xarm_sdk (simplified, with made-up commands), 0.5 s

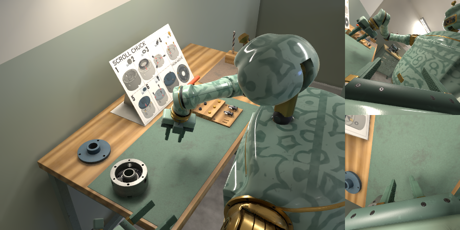R 420 -255 86, 25 -9 -96, -92 -34 -21, 36. L 301 109 175, -41 -89 21, -75 46 47, 110. Base. Camera 51 568 897, 32 -72 -62, -92 -39 -2
right.set_servo_cartesian([419.6, -254.9, 86.2, -167.8, -9.4, -71.5])
right.set_gripper_position(280)
left.set_servo_cartesian([300.6, 109.4, 174.7, 65.6, -58.7, -3.7])
left.set_gripper_position(850)
base.move(0.0, 0.0, 0.0)

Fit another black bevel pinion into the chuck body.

right.set_servo_cartesian([367.0, -358.4, 80.4, -170.9, -13.3, -50.4])
left.set_servo_cartesian([300.4, 109.2, 174.8, 65.6, -58.7, -3.8])
base.move(0.0, -0.1, 0.0)
